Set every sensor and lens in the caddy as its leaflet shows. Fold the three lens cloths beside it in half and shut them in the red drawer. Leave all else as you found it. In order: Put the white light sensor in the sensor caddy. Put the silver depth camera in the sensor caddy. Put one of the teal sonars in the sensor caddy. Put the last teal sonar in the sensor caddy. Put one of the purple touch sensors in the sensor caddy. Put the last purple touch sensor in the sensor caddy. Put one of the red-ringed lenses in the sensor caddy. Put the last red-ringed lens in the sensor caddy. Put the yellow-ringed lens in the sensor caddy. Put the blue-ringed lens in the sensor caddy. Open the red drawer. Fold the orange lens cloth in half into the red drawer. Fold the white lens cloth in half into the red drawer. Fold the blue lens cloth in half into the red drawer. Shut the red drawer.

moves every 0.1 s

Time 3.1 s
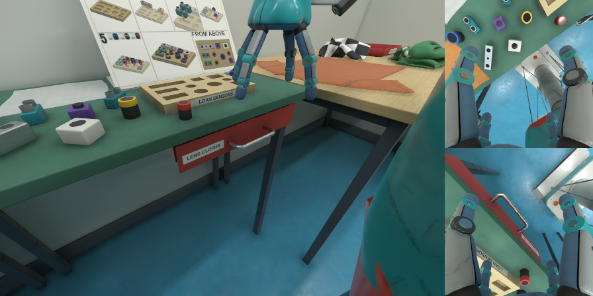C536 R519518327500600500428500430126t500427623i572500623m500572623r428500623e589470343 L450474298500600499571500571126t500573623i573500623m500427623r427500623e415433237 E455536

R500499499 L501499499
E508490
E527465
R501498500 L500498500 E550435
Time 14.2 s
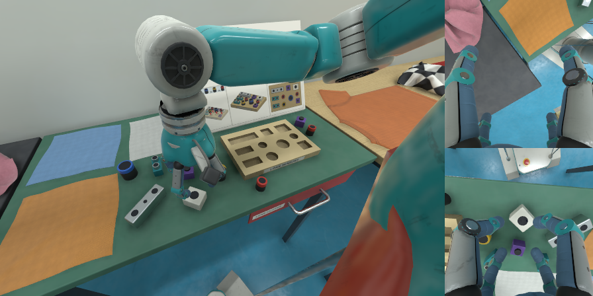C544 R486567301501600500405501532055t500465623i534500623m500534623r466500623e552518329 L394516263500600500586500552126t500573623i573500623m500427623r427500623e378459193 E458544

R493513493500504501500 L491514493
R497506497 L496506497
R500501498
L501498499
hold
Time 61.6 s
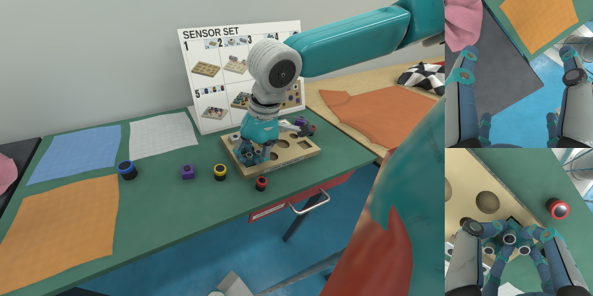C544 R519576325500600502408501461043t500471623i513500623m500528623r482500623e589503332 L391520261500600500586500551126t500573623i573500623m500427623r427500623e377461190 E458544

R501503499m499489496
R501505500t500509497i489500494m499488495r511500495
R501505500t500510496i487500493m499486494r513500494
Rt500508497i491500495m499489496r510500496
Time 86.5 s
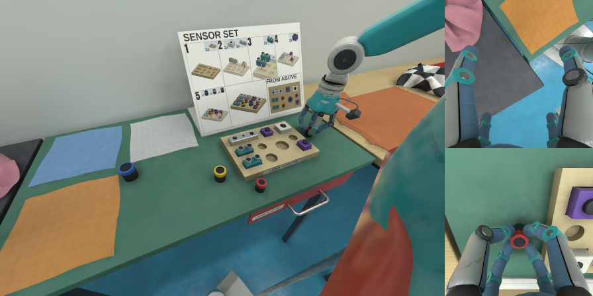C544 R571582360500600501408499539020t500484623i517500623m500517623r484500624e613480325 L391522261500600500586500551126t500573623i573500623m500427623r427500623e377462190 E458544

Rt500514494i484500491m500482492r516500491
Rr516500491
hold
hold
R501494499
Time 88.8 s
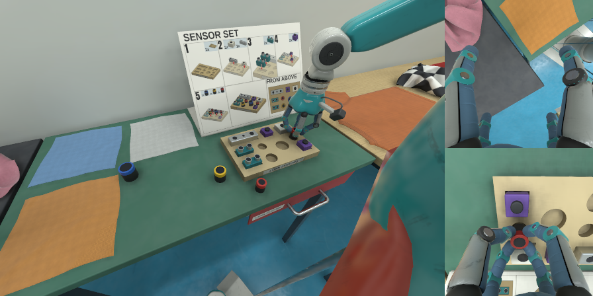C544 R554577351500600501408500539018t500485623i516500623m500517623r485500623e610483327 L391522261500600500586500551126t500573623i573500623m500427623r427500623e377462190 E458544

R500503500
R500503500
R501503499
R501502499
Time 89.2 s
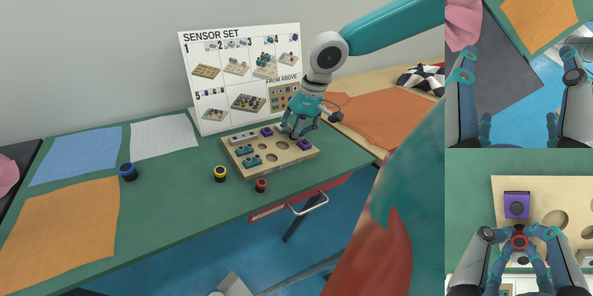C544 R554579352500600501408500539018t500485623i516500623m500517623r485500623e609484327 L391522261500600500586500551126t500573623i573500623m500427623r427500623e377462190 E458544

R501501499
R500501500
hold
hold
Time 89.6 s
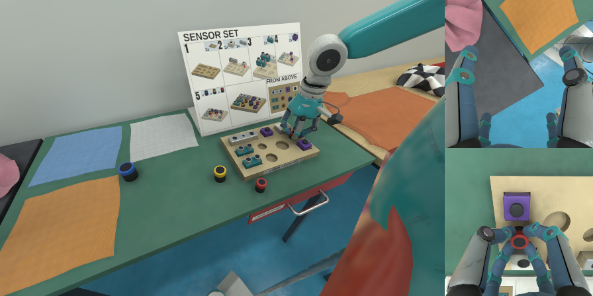C544 R554580352500600501408500539020t500484624i517500623m500517623r484500623e609485327 L391522261500600500586500551126t500573623i573500623m500427623r427500623e377462190 E458544

hold
Rt500506497i492500496m500491496r508500496
Rt500501500i499500500m500499500r501500500
Rt500499500i501500500m500501500r499500500
Rt500497500i503500500m500503500r498500500
Rt500496499i504500499m500504499r497500499
Rt500494500i505500500m500505500r495500500
Rt500496500i503500500m500503500
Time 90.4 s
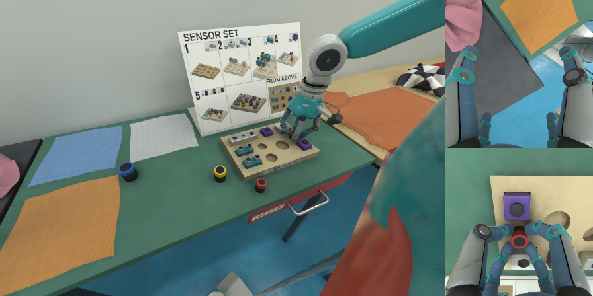C544 R554580352500600501408500539028t500480623i521500623m500521623r481500623e609485327 L391522261500600500586500551126t500573623i573500623m500427623r427500623e377462190 E458544

hold
hold
hold
R500490499t500497500i503500500m500503500r497500500
R500480498
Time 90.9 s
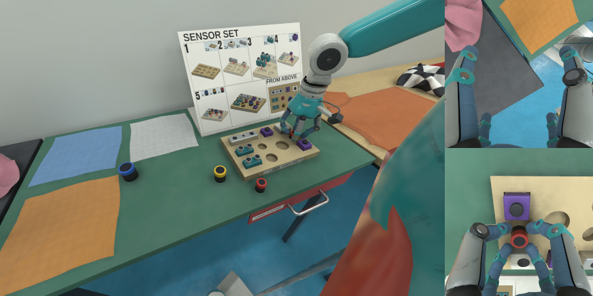C544 R554578351500600501408500539033t500477623i523500623m500523623r477500623e610484327 L391522261500600500586500551126t500573623i573500623m500427623r427500623e377462190 E458544

R495474492
R489473484
R482482476
R478493469
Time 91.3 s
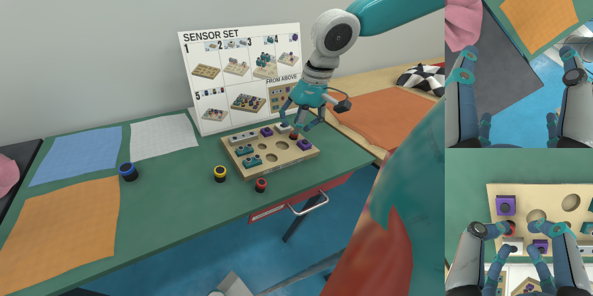C544 R549569345500600502408499539037t500475623i525500623m500525623r475500623e610479328 L391522261500600500586500551126t500573623i573500623m500427623r427500623e377462190 E458544

R475498466
R474498466
R474499465
R475499465
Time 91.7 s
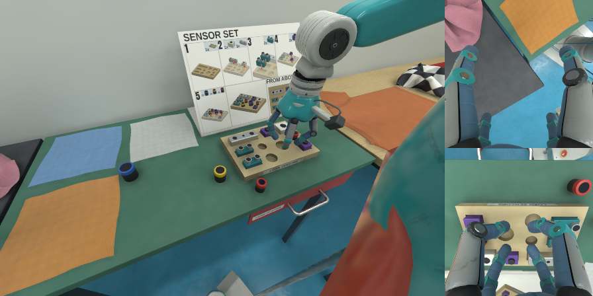C544 R538569331500600502408500539037t500475623i525500623m500525623r475500623e606489328 L391522261500600500586500551126t500573623i573500623m500427623r427500623e377462190 E458544

R475499466
R475499466
R475499466
R477501467499500499500e473529500
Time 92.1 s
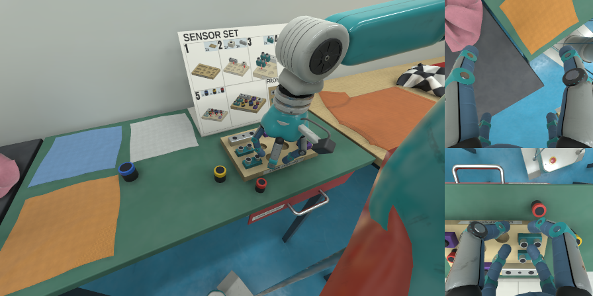C544 R527569316500600502408500539037t500475623i525500623m500525623r475500623e597502329 L391522261500600500586500551126t500573623i573500623m500427623r427500623e377462190 E458544

R484506477e479522499
R491511488500500500500e489515496
R497508495
hold
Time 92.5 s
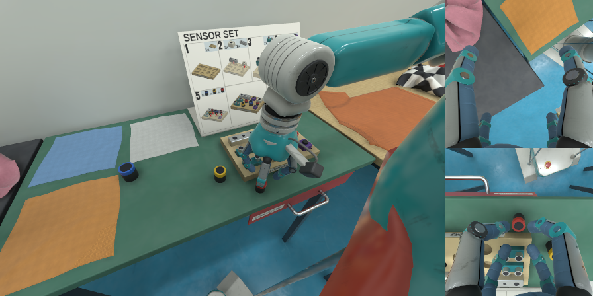C544 R522572309501600501408501538037t500475623i525500623m500525623r475500623e591509328 L391522261500600500586500551126t500573623i573500623m500427623r427500623e377462190 E458544

hold
hold
R501502500
R501505500
R500510500
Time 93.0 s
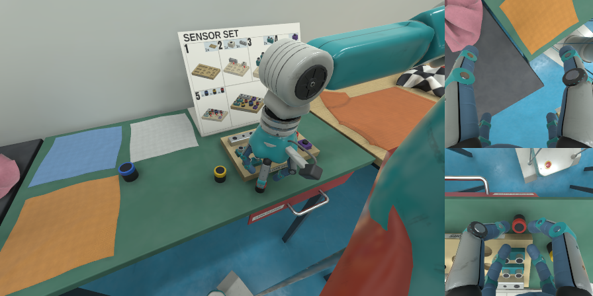C544 R522574309501600501408501539037t500475623i525500623m500525623r475500623e591510327 L391522261500600500586500551126t500573623i573500623m500427623r427500623e377462190 E458544

R500514500
R501516500
R501515499
R500511499
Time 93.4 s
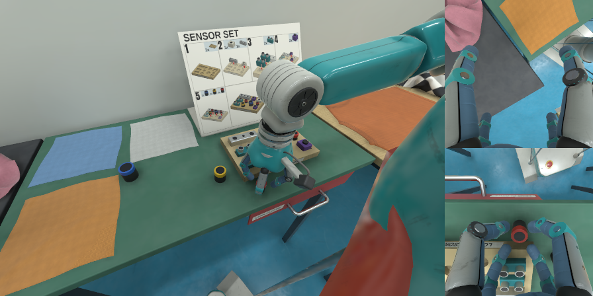C544 R523581309501600501408501538037t500475623i525500623m500525623r475500623e591512325 L391522261500600500586500551126t500573623i573500623m500427623r427500623e377462190 E458544

R500506499
hold
R501500500
hold
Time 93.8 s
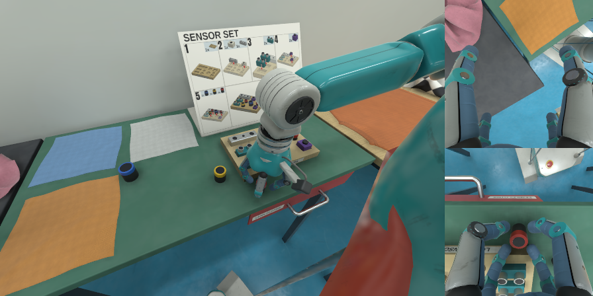C544 R522583309501600501408501538037t500475623i525500623m500525623r475500623e591513325 L391522261500600500586500551126t500573623i573500623m500427623r427500623e377462190 E458544

hold
Rt500505500i496500500m500496500r505500500
Rt500506500m500495500
Rt500506500i496500500m500495500r505500500
Rt500506500i496500500m500495500r506500500
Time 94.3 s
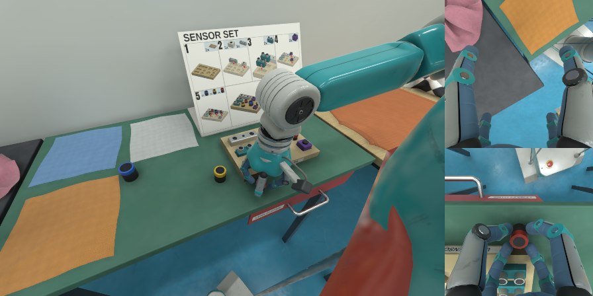C544 R523583309501600501408501538028t500480623i522500623m500521623r479500623e591513325 L391522261500600500586500551126t500573623i573500623m500427623r427500623e377462190 E458544

Rt500506500i496500500m500495500r506500500
Rt500506500i496500500m500495500r506500500
Rt500501499i495500500m500499499r506500499
Rt500500499i498500500m500499499r501500499
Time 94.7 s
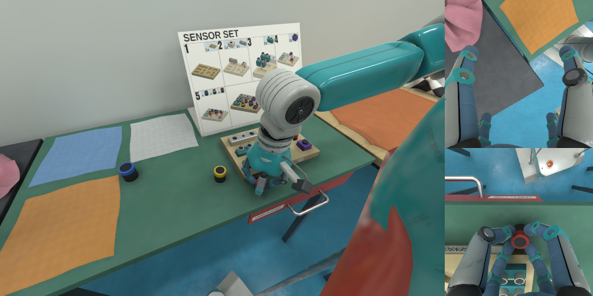C544 R523583309501600501408501538022t500484624i518500624m500519624r484500624e591513325 L391522261500600500586500551126t500573623i573500623m500427623r427500623e377462190 E458544

Rt500507497i494500497m500492496r507500496
Rt500511495i488500494m500485494r513500493
Rm500486494
Rt500509496
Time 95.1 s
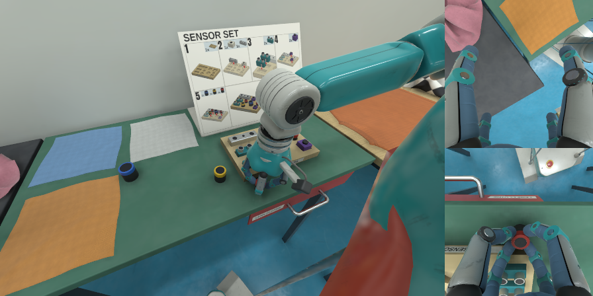C544 R523583309501600501408501538019t500486623i517500623m500518623r485500623e591513325 L391522261500600500586500551126t500573623i573500623m500427623r427500623e377462190 E458544

Rr512500495
hold
hold
R500492499
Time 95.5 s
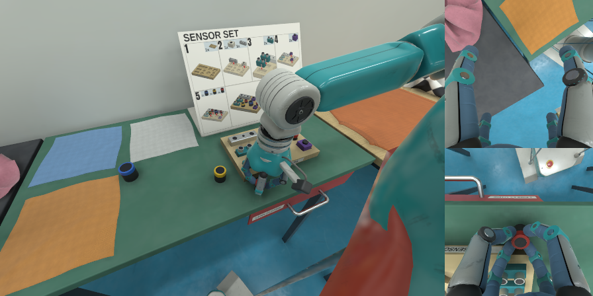C544 R523583309501600501408501538019t500486623i517500623m500518623r485500623e591513325 L391522261500600500586500551126t500573623i573500623m500427623r427500623e377462190 E458544

R500484500
R501472501
R502465504
R504469517
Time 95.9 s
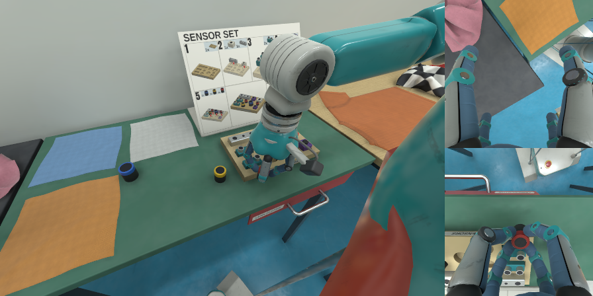C544 R523572310501600501408500539019t500486623i517500623m500518623r485500623e592509328 L391522261500600500586500551126t500573623i573500623m500427623r427500623e377462190 E458544

R506478531
R508489540
R509496543
R510499544
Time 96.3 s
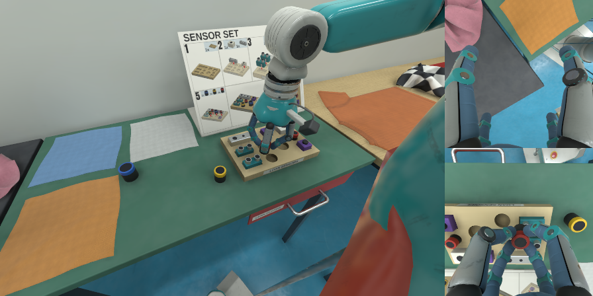C544 R526567328501600501408501539019t500486623i517500623m500518623r485500623e596498331 L391522261500600500586500551126t500573623i573500623m500427623r427500623e377462190 E458544

R509502542
R507512534
R505522523
R503523511
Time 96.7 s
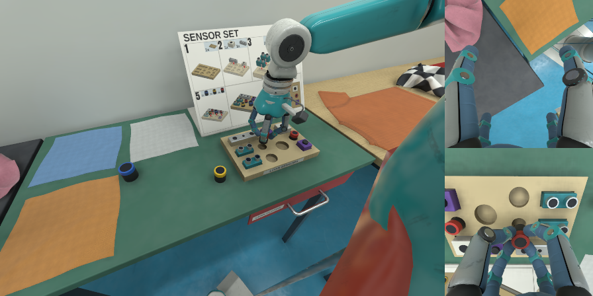C544 R529573342501600500408501539019t500486623i517500623m500518623r485500623e597496332 L391522261500600500586500551126t500573623i573500623m500427623r427500623e377462190 E458544

R502517502501501500500
R501507499
R500501499
hold
hold
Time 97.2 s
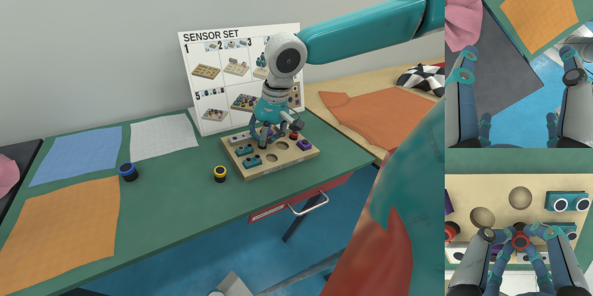C544 R529577342501600501408500539019t500486623i517500623m500518623r485500623e596498331 L391522261500600500586500551126t500573623i573500623m500427623r427500623e377462190 E458544

R501499499
R501500499i488501494
R500502499
R500503500
R500504500
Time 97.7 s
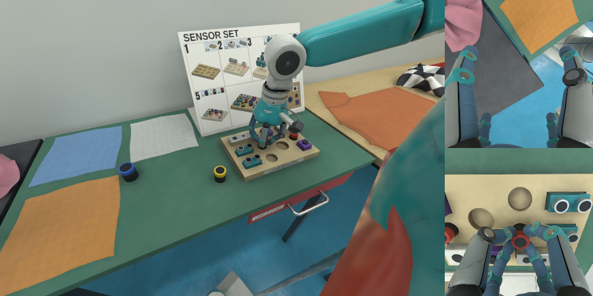C544 R529578342501600501408500539019t500486623i517500623m500518623r485500623e596499331 L391522261500600500586500551126t500573623i573500623m500427623r427500623e377462190 E458544

R501504499
R501502499
R500501499
hold
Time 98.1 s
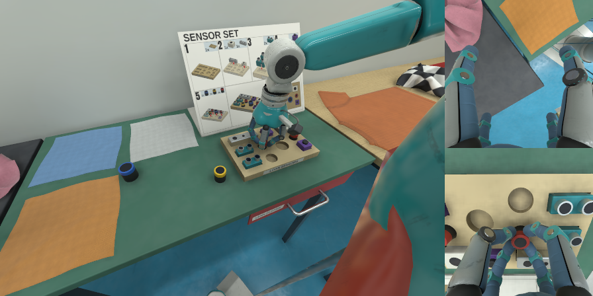C544 R529580342501600501408500539019t500486623i517500623m500518623r485500623e596500330 L391522261500600500586500551126t500573623i573500623m500427623r427500623e377462190 E458544

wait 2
Rt500504498i494500497m500493497r506500497
Rt500501500i499500500m500499500r501500500
R501499500t500498500i501500500m500501500r498500500
Rt500497500i503500500m500503500r497500500
Rt500496499i504500499m500504499r496500499
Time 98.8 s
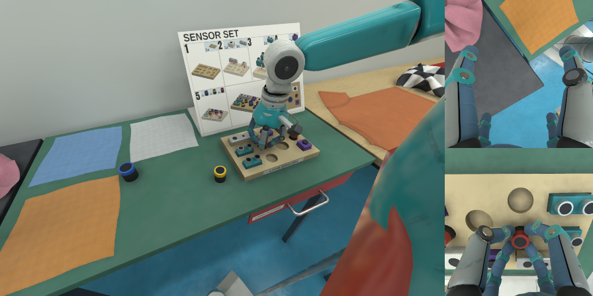C544 R529580342501600501408500539024t500483624i520500623m500520623r483500624e596500330 L391522261500600500586500551126t500573623i573500623m500427623r427500623e377462190 E458544

Rt500493500i507500500m500506500r493500500
Rt500494500i504500500m500504500r494500500
Ri501500500m500501500
hold
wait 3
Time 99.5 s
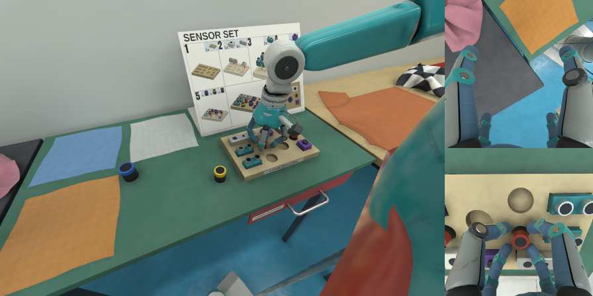C544 R529580342501600501408500539034t500476623i523500623m500524623r476500623e596500330 L391522261500600500586500551126t500573623i573500623m500427623r427500623e377462190 E458544

R500490499t500495500i505500501m500505500r495500500
R499481499
R496473496
R491471492i502500500
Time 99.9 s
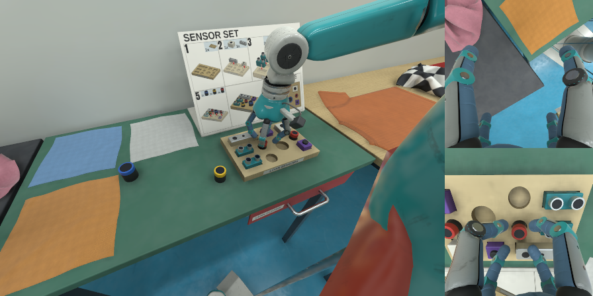C544 R529575341501600501408500539042t500472623i527500623m500527623r473500623e596497332 L391522261500600500586500551126t500573623i573500623m500427623r427500623e377462190 E458544

R481479484
R473491478
R469498475499499500500
R469499475
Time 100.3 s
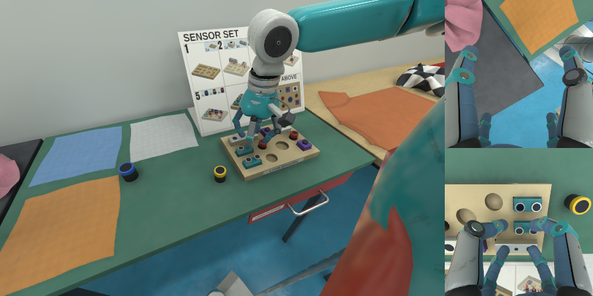C544 R518568333501600501408500539044t500471623i528500623m500529623r471500623e589501333 L391522261500600500586500551126t500573623i573500623m500427623r427500623e377462190 E458544

R470499474
R469499474
R469499475
R471501477
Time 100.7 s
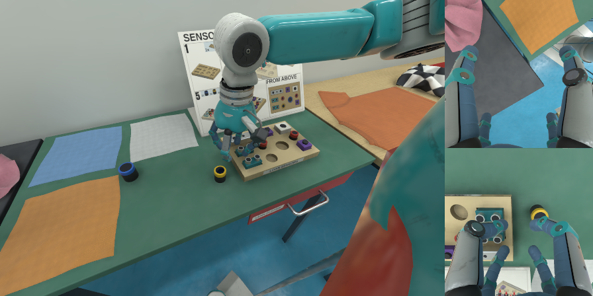C544 R504568322501600501408501539044t500471623i528500623m500529623r471500623e575510333 L391522261500600500586500551126t500573623i573500623m500427623r427500623e377462190 E458544

R481506483
R490510491
R497508496
hold
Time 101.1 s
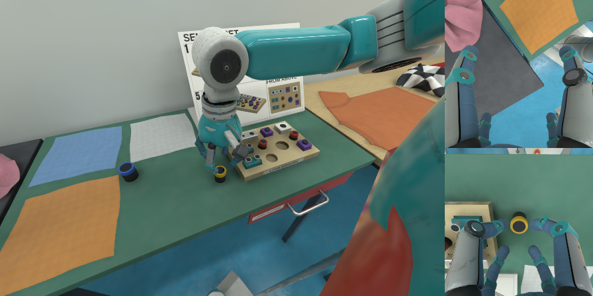C544 R498572317501600501408501539044t500471623i528500623m500529623r471500623e569514331 L391522261500600500586500551126t500573623i573500623m500427623r427500623e377462190 E458544

hold
hold
R501501500
R501504500
R501509499
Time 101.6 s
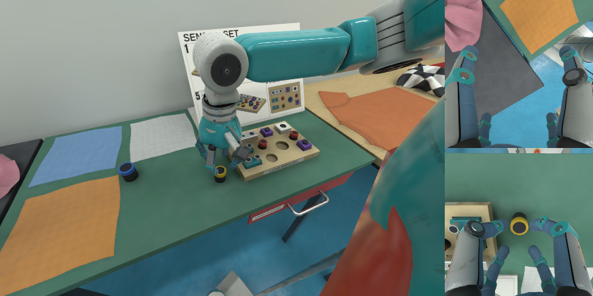C544 R498573317501600501408501539044t500471623i528500623m500529623r471500623e569515331 L391522261500600500586500551126t500573623i573500623m500427623r427500623e377462190 E458544

R500513499
R500514500
R500514500
R501510499
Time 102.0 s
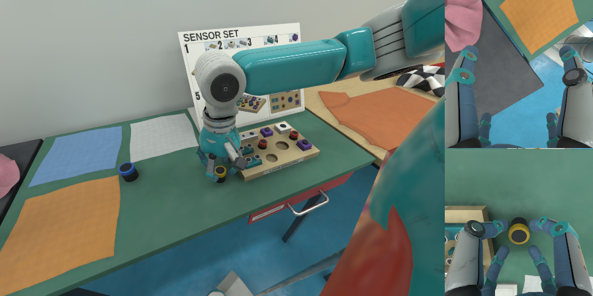C544 R498579317501600501408501539044t500471623i528500623m500529623r471500623e569517329 L391522261500600500586500551126t500573623i573500623m500427623r427500623e377462190 E458544

R501506499
hold
hold
hold
Rt500506500i494500500m500495500r506500500
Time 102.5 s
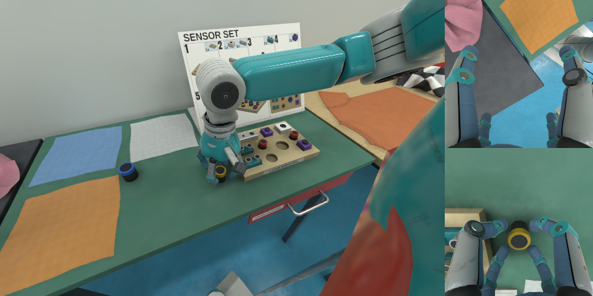C544 R498581317501600501408501539044t500471623i528500623m500529623r471500623e569518329 L391522261500600500586500551126t500573623i573500623m500427623r427500623e377462190 E458544

hold
Rt500506500i494500500m500495500r506500500
Rt500506500i494500500m500495500r506500500
Rt500506500i494500500m500495500r506500500
